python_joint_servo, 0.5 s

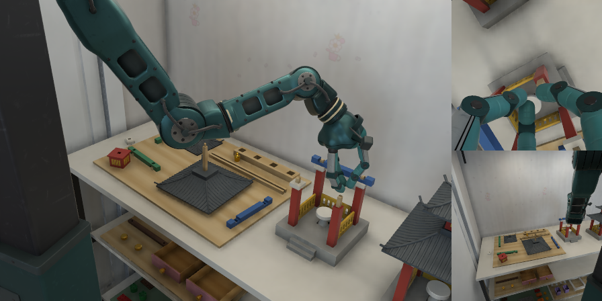R joints 47 24 85 -30 -65 -151, 376 -437 200, -6 -23 -97, -24 95 -21, 9, tips 0 -9 153, 18 10 152, -8 5 153. Torso joints 781. Base. Camera -465 -523 732, 79 36 -50, 42 -91 2
arm.servo_j([0.823, 0.420, 1.478, -0.529, -1.136, -2.640])
arm.gripper.move(0.009)
arm.move_thumb(0.000, -0.009, 0.153)
arm.move_index(0.018, 0.010, 0.152)
arm.move_middle(-0.008, 0.005, 0.153)
torso.move(0.781)
base.move(0.000, 0.000, 0.000)

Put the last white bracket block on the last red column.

arm.servo_j([0.788, 0.410, 1.561, -0.437, -1.196, -2.495])
arm.gripper.move(0.014)
arm.move_index(0.025, 0.015, 0.152)
arm.move_middle(-0.007, 0.004, 0.153)
